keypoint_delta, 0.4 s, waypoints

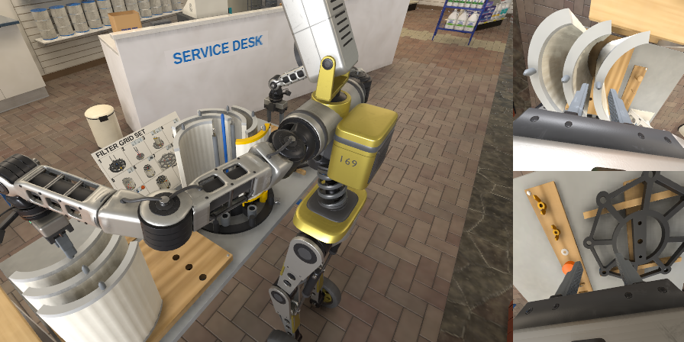R 92 765 1336, 0 100 0, 81 0 -59, 60. L -433 547 403, 0 100 0, -80 0 60, 37. Base. Camera 887, 0 63 77, 100 0 0

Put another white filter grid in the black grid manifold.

R500500500 L499503498500499500501499501 B500500500
